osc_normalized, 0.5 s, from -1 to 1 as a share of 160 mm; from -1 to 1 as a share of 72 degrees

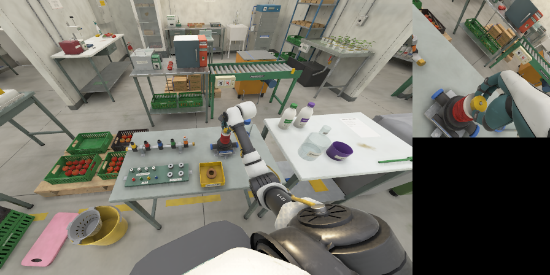R 558 -358 146, 0 1 -100, 100 -4 0, 22, tips 15 29 124, 25 65 125, 6 66 125, -9 40 60, -21 39 55. Base. Head -22 46. Camera 66 -35 685, 64 -26 -72, -38 -93 0

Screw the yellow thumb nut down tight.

[0.005, 0.001, -0.003, -0.003, -0.005, -0.759, 0.84, 0.006, 0.021, -0.013, -0.005, -0.013, -0.006, 0.003, -0.007, -0.007, -0.005, 0.005, -0.010, -0.006, 0.009, -0.016, 0.000, 0.000, 0.000, 0.000, 0.000]
